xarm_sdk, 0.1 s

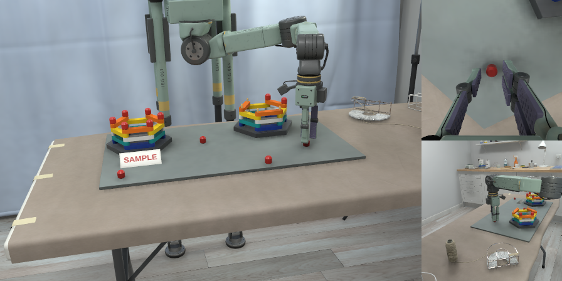R 757 218 45, 0 0 -100, -81 59 0, 33. Base. Camera 1828 -242 470, -92 16 -36, 18 98 -4
arm.set_servo_cartesian([757.0, 218.3, 45.1, -180.0, 0.1, -126.1])
arm.set_gripper_position(236)
base.move(0.0, 0.0, 0.0)

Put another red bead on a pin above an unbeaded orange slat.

arm.set_servo_cartesian([756.9, 218.5, 32.9, -179.9, 0.1, -126.1])
arm.set_gripper_position(2)
base.move(-0.2, -0.1, 0.0)
